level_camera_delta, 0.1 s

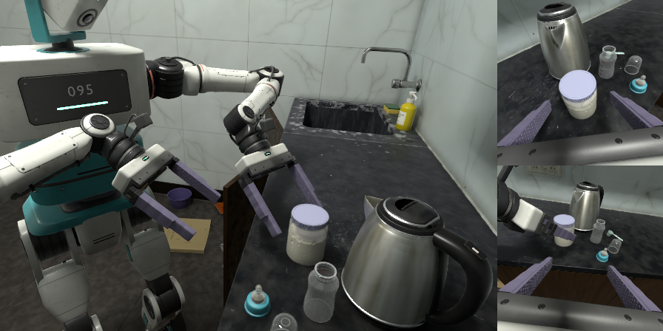R -81 370 511, 81 55 -23, -27 -1 -96, 120. L 119 404 551, 51 64 -57, -75 0 -67, 128. Camera 482, 2 45 89, 100 -3 0

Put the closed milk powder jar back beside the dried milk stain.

R500500500 L520525478500500500495
